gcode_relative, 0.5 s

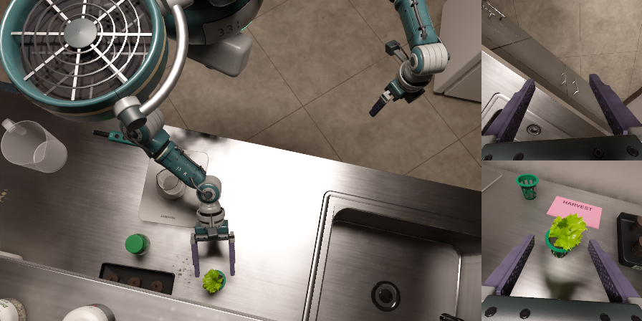R 511 -304 60, 73 -43 -53, -50 -87 0, 79. L 397 295 175, 0 0 -100, 0 100 0, 80. Camera 524 -223 1123, -21 12 -97, 54 84 -1

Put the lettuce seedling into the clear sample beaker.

T1 G91 G1 X14.1 Y-8.4 Z-11.8
